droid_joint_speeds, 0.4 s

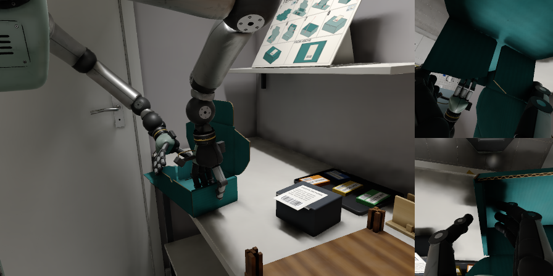R joints 81 15 -116 96 -62 -17 76, 469 -55 841, 9 -1 -100, -6 100 -1, 40, tips 0 -30 145, 23 30 146, 0 28 146, -23 28 147. L joints 59 57 -106 93 -14 25 -32, 467 151 848, 10 -81 -58, 93 29 -24, 126, tips 0 93 134, 23 -91 136, 0 -91 136, -23 -90 136. Torso joints 833. Base. Camera 113 -671 1186, 47 84 -26, 86 -50 -6

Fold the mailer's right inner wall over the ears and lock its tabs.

[0.17, 0.44, 0.09, 0.27, 0.15, 0.29, -0.23, 0.65, 0.000, -0.003, 0.000, 0.000, -0.003, 0.000, 0.000, 0.002, 0.000, 0.000, 0.002, 0.000, 0.01, 0.00, 0.00, 0.00, -0.01, 0.00, 0.00, 0.00, 0.000, 0.000, 0.000, 0.000, 0.000, 0.000, 0.000, 0.000, 0.000, 0.000, 0.000, 0.000, -0.003, 0.000, 0.000, 0.000]
